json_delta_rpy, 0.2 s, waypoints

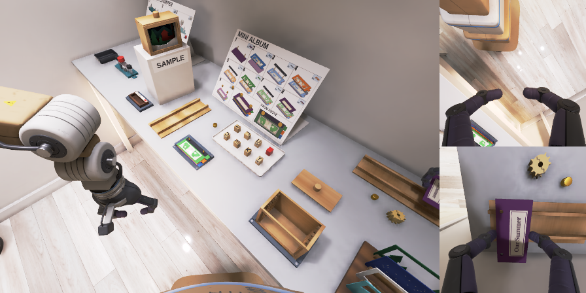R 326 -660 71, 1 0 -100, 77 64 0, 54, tips 0 -35 146, 0 35 146. L 298 200 96, 0 0 -100, -8 100 0, 32, tips 0 24 130, 0 -24 131. Base. Camera 93 -7 606, 63 -3 -77, -5 -100 0

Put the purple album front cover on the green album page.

{"right": {"position": {"x": 0.0, "y": 3.6, "z": 34.4}, "rotation": {"roll": 0.1, "pitch": 0.4, "yaw": 0.3}, "grip": 0.31, "thumb": {"thumb_x": 0.0, "thumb_y": 4.8, "thumb_z": -0.7}, "index": {"index_x": 0.0, "index_y": -7.2, "index_z": -0.8}}, "left": {"position": {"x": 0.1, "y": 0.0, "z": 0.0}, "thumb": {"thumb_x": 0.0, "thumb_y": 0.3, "thumb_z": 0.4}, "index": {"index_x": 0.0, "index_y": 0.1, "index_z": -0.6}}, "base": {"forward": -0.1, "left": -0.1, "turn_left": 0.0}}
